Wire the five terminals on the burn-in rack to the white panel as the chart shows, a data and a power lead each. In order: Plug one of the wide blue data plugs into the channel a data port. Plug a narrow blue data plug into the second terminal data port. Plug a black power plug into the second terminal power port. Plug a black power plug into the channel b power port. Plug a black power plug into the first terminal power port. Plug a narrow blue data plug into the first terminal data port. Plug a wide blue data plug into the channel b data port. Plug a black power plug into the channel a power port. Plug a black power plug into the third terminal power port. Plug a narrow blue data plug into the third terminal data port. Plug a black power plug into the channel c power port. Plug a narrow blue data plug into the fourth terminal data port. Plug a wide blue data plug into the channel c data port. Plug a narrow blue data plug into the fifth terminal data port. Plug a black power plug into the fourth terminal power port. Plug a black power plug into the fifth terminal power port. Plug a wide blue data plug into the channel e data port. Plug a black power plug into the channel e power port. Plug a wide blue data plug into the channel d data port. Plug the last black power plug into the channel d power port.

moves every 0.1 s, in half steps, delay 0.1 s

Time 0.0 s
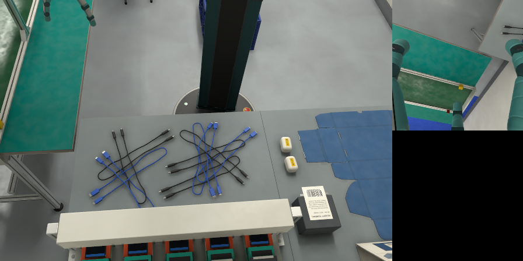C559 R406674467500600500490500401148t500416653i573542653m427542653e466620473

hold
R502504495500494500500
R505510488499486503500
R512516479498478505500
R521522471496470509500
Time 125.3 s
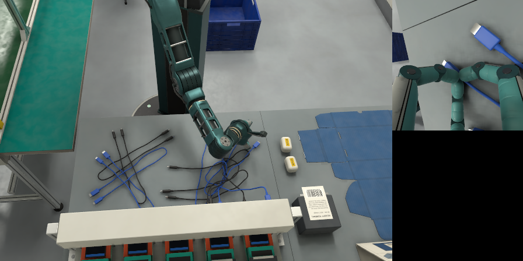C559 R557770411533585541447553434004t500493635i510506637m489506636e500716433

Rt500502499i493496496m506496496
Rt500502498i493496495m507496495
Rt500502498i492495494m508496495
Rt500502498i491495494m508495494
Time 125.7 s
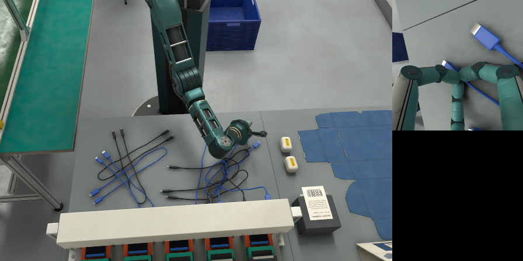C559 R557770411533585541447553434003t500495634i510506637m489506637e500716433

R502504502t500503498i491495493m509495493
R502498502t500501499i492495494m507496495
R502490502t500498501i496498498m503498498
R500478502
R500470500500500498500
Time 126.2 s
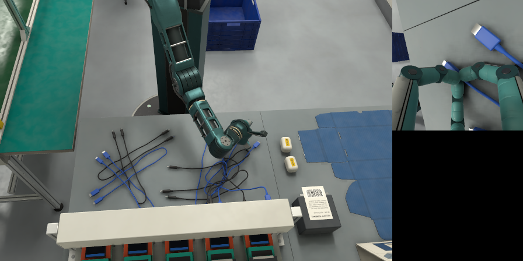C559 R557769411533585541447553434003t500494635i510506637m489506637e500716433

R498472498501506494500t500502499i493496495m507496496
R499476496501514490500t500505496i489494491m510494492
R499476492502524486500t500505496m511494492
R499470490503530482500t500504497
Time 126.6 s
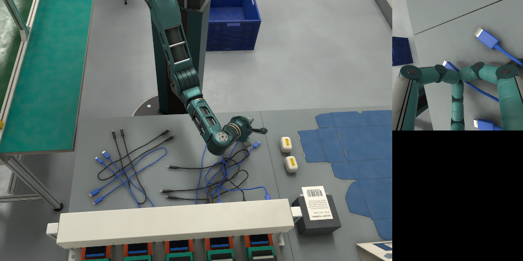C559 R557763410540583539445556438002t500495634i510506637m489506637e496721437

R498466490503532480500t500500501i493496495m506496496
R498466488503532480500t500497502i496498497m503498498
R498468486501532480500
R498470484501534482500
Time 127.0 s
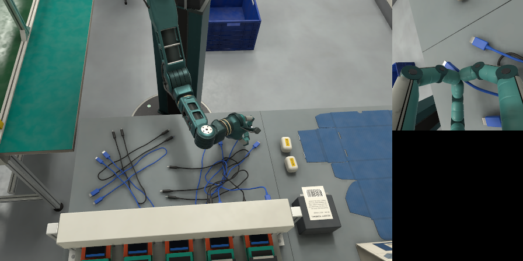C559 R558756407559575529440565453003t500494635i510506637m489506637e489728445

R499470482501534482500t500502498i493496494m507496495
R497472481501534482500t500505496i489494491m510494492
R497474479500534484500t500506496m511494492
R499474478498534484500t500504497
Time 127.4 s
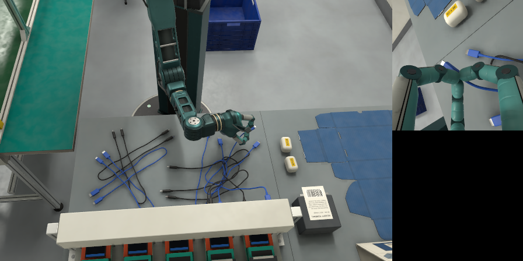C559 R558749403574566512439573468002t500495634i510506637m489506637e484733453

R499474478498534484500
R499476478500534484500
R500476476500536484500
R502476474499536482500
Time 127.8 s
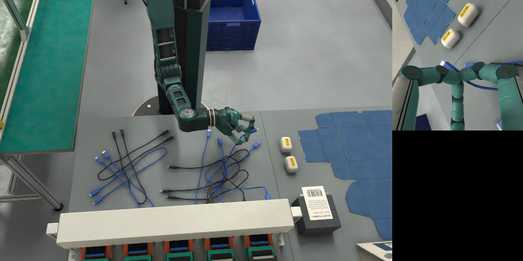C559 R558743397581557492442580483002t500496634i510506637m489506636e481736462

R502478474498534484500t500502499i491495493m509495494
R502480472500534484500t500498501i496498497m503498498
R502480472500536484500
R502482470500536484500t500498501
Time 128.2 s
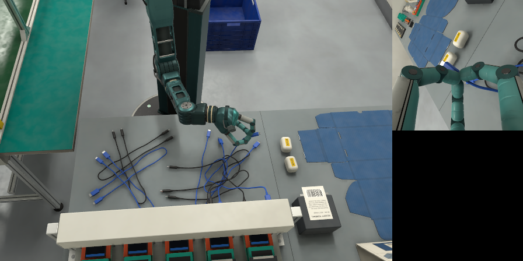C559 R558739390583547470450586498003t500495634i510506637m489506637e479738469

R501486468500536486500t500501499i493496494m506496495
R501490468502536488500t500504497i489494491m510494492
R503492466504536488500t500505497m511494492
R503496464506536489500i489493491
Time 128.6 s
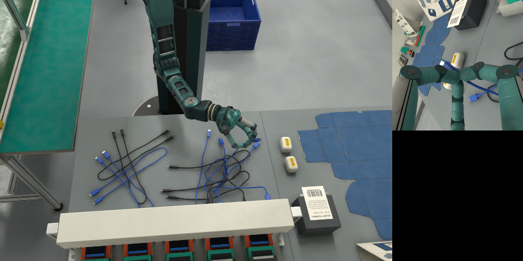C559 R558735383577540450459591511002t500495634i510506637m490506636e479739473

R503502464507536491500
R503508464509538495500
R503512464510538498500
R505516464510536498500
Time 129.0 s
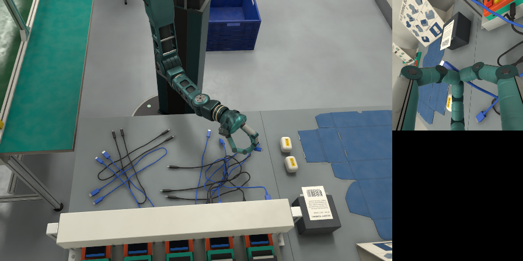C559 R558737374563540433469592526001t500495634i509505637m491505636e482738472

R505520464514536500500
R507524467516534502500
R507526469518532505500
R507528469521532505500i488493491
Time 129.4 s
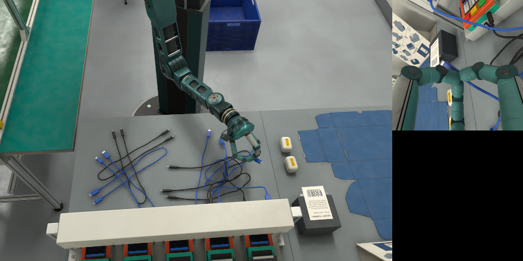C559 R559741367544548424478588542001t500495634i510506637m490505636e489736468

R506528471523532507500
R506526473523530509500
R506522477523528509500t500504497
R505520479525526510500
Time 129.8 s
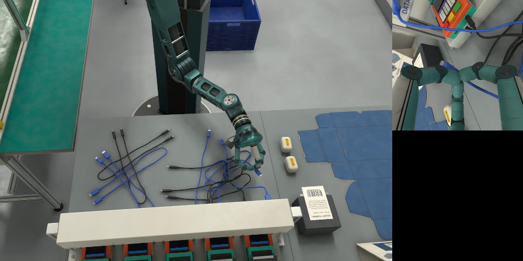C559 R560748360524562425485578560001t500495634i509505637m490505636e499732460

R503520482527526510500
R501520480525524510500
R503530466517516507500
R505538452510508503500
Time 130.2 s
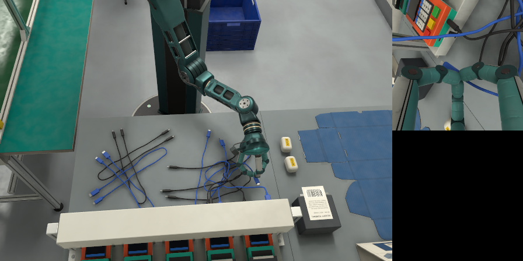C559 R560753356507576435493565575001t500495634i509505637m490506636e508724452

R504532448
R503518454
R502508474
hold
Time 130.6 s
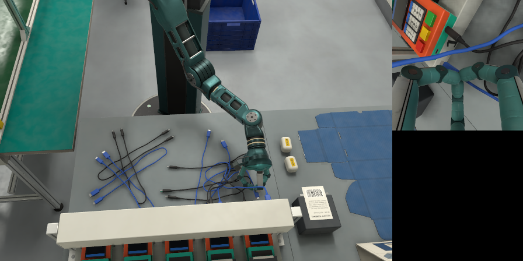C559 R561759346505578437494563577001t500495634i509505637m490506636e512718444

hold
hold
R497498491506504501500
R496498485512506502500
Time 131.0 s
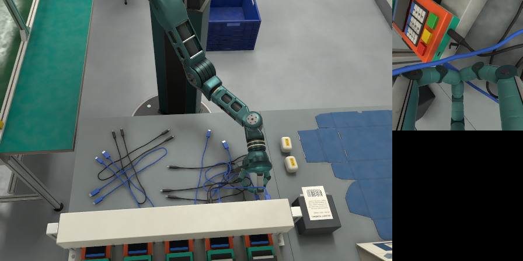C559 R561759346505578437494563578001t500495634i509505637m490506636e513717443

R494496483514508500500
R494498485514508500500
R499500490
R503504494
